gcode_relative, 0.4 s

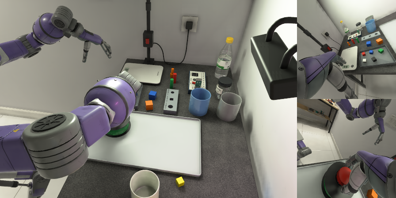R 522 -16 74, 0 0 -100, -20 98 0, 54, tips 8 10 124, 25 79 125, 6 80 125, -11 43 55. L 527 299 151, 0 0 -100, -100 0 0, 96, tips 15 12 123, 21 -106 124, 4 -106 125, -13 -107 122. Base. Camera 444 -609 649, 27 71 -65, 94 -35 0

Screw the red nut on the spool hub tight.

T1 G91 G1 X0.4 Y-0.1 Z9.7 A0.0 B0.0 C0.0 S79.0
T1 M100 (thumb) 5.4 -8.3 0.0
T1 M100 (index) -1.0 12.2 0.1
T1 M100 (middle) 0.0 12.2 0.1
T1 M100 (ring) 0.5 -1.6 7.8
